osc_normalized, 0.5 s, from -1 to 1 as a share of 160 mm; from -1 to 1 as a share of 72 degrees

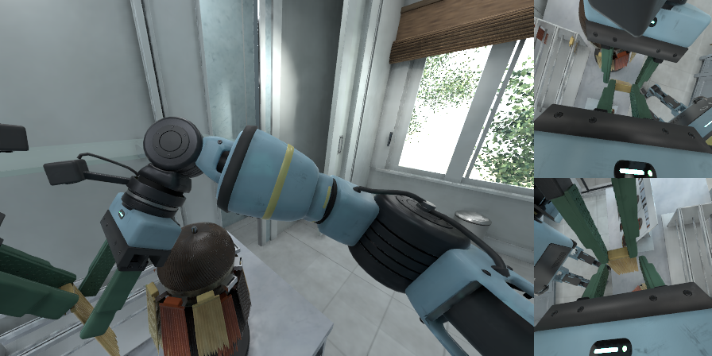R 376 186 382, -43 45 -78, 72 69 0, 55. L 363 201 418, 32 -34 -88, -72 -69 0, 27. Base. Camera 214 -7 592, 94 -7 -34, -7 -100 0

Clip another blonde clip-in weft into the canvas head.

[-0.001, 0.003, -0.001, -0.005, 0.000, 0.002, 0.39, 0.000, 0.000, 0.000, 0.000, 0.000, 0.000, 0.73, 0.000, 0.000, 0.000]
